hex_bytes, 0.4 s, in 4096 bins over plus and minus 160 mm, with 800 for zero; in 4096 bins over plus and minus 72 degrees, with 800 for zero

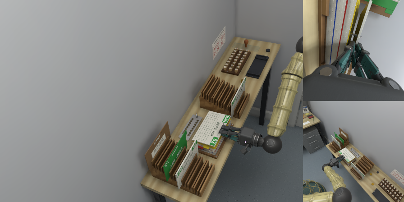R 154 1233 985, -85 7 51, -6 -100 4, 5. Base. Camera 1317, -12 70 71, 99 17 0

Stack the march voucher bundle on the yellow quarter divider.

81881D6FE8048157E3DDB800800800
